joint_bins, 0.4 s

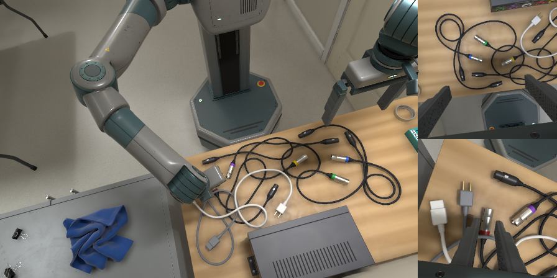R joints 98 34 -113 72 -62 81 19, 669 -250 39, -24 17 -96, -19 96 21, 26. L joints 106 24 -83 78 -79 106 -123, 668 133 286, 0 0 -100, 0 -100 0, 128. Torso joints 597. Camera 938 -221 848, -47 0 -88, 24 96 -12

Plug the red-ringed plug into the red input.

124 126 128 125 127 125 128 52 128 128 128 128 128 128 128 255 128
